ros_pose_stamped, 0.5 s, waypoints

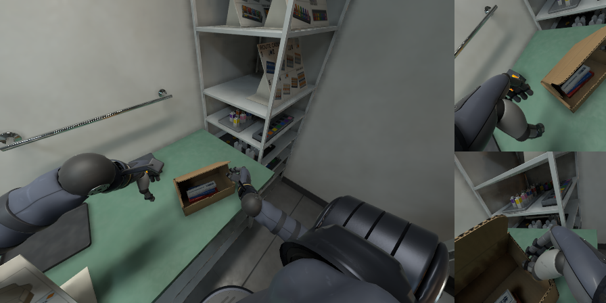R 483 -307 910, 82 22 -52, 33 -94 12, 0, tips 16 39 124, 21 54 127, 4 50 123, -12 47 122, -28 49 110. L 478 -14 1043, -3 -6 -100, -91 41 0, 57, tips 16 -11 124, 21 -83 125, 4 -83 125, -12 -84 121, -28 -85 109. Base. Head -34 42. Camera 118 -47 1442, 62 -42 -67, -56 -83 0
right_pose: {position: {x: 0.4828, y: -0.3071, z: 0.9100}, orientation: {x: -0.854, y: -0.176, z: -0.489, w: 0.029}}
right_gripper: {position: 0.0000}
right_thumb: {thumb_x: 0.0156, thumb_y: 0.0388, thumb_z: 0.1241}
right_index: {index_x: 0.0211, index_y: 0.0545, index_z: 0.1266}
right_middle: {middle_x: 0.0042, middle_y: 0.0503, middle_z: 0.1234}
right_ring: {ring_x: -0.0121, ring_y: 0.0469, ring_z: 0.1217}
right_little: {little_x: -0.0275, little_y: 0.0492, little_z: 0.1096}
left_pose: {position: {x: 0.4777, y: -0.0138, z: 1.0434}, orientation: {x: 0.545, y: -0.838, z: 0.017, w: 0.031}}
left_gripper: {position: 0.0573}
left_thumb: {thumb_x: 0.0155, thumb_y: -0.0106, thumb_z: 0.1242}
left_index: {index_x: 0.0213, index_y: -0.0832, index_z: 0.1253}
left_middle: {middle_x: 0.0042, middle_y: -0.0826, middle_z: 0.1254}
left_ring: {ring_x: -0.0123, ring_y: -0.0838, ring_z: 0.1213}
left_little: {little_x: -0.0275, little_y: -0.0855, little_z: 0.1092}
base: {forward: 0.0000, left: 0.0000, turn_left: 0.000}
head: {pan: -0.600, tilt: 0.730}

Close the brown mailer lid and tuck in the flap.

right_pose: {position: {x: 0.4827, y: -0.3064, z: 0.9039}, orientation: {x: -0.857, y: -0.179, z: -0.483, w: 0.032}}
right_gripper: {position: 0.0004}
right_thumb: {thumb_x: 0.0089, thumb_y: 0.0582, thumb_z: 0.1152}
right_index: {index_x: 0.0198, index_y: 0.0388, index_z: 0.1204}
right_middle: {middle_x: 0.0044, middle_y: 0.0485, middle_z: 0.1223}
right_ring: {ring_x: -0.0124, ring_y: 0.0473, ring_z: 0.1220}
left_pose: {position: {x: 0.4936, y: -0.0591, z: 1.0517}, orientation: {x: 0.494, y: -0.868, z: -0.035, w: 0.020}}
left_gripper: {position: 0.0568}
left_thumb: {thumb_x: 0.0156, thumb_y: -0.0106, thumb_z: 0.1242}
left_index: {index_x: 0.0212, index_y: -0.0830, index_z: 0.1258}
left_middle: {middle_x: 0.0044, middle_y: -0.0826, middle_z: 0.1253}
left_little: {little_x: -0.0279, little_y: -0.0853, little_z: 0.1097}
base: {forward: 0.0001, left: 0.0000, turn_left: 0.000}
